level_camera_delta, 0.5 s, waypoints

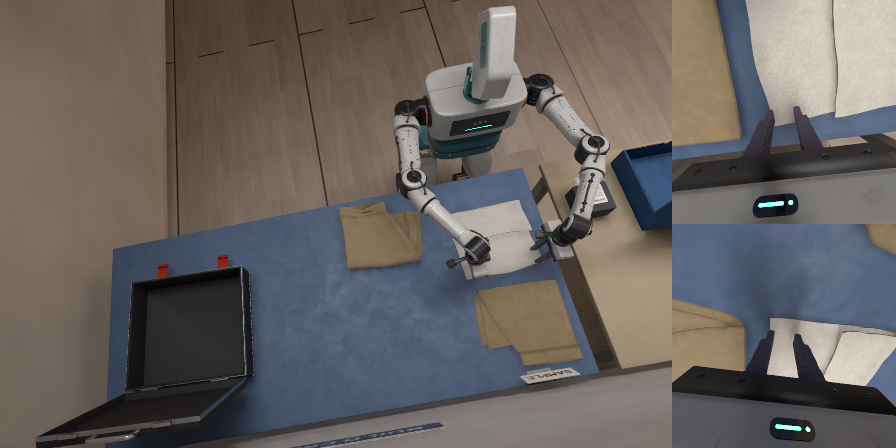R 320 1518 406, 14 99 3, -16 -1 99, 36. L 545 1520 451, -14 99 -2, -16 0 99, 36. Base. Camera 1556, -11 92 36, 99 12 0

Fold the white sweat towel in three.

R500523491499500500500 L504521493500500500500 B500500500
